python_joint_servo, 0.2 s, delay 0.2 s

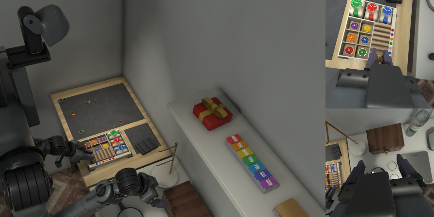R joints -7 -5 6 138 2 -95 -10, 441 -270 283, 59 0 -81, 0 -100 0, 94. L joints -24 25 -49 118 50 -42 5, 311 139 54, 67 0 -74, 0 -100 0, 21. Torso joints 538. Base. Camera 86 -762 1382, 38 57 -73, 88 -46 10
right.servo_j([-0.121, -0.091, 0.101, 2.417, 0.036, -1.666, -0.172])
right.gripper.move(0.094)
left.servo_j([-0.414, 0.439, -0.854, 2.052, 0.877, -0.732, 0.082])
left.gripper.move(0.021)
torso.move(0.538)
base.move(0.000, 0.000, 0.000)

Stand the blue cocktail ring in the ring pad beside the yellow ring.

right.servo_j([-0.119, -0.091, 0.101, 2.416, 0.036, -1.667, -0.173])
left.servo_j([-0.431, 0.443, -0.848, 2.122, 0.936, -0.806, -0.008])
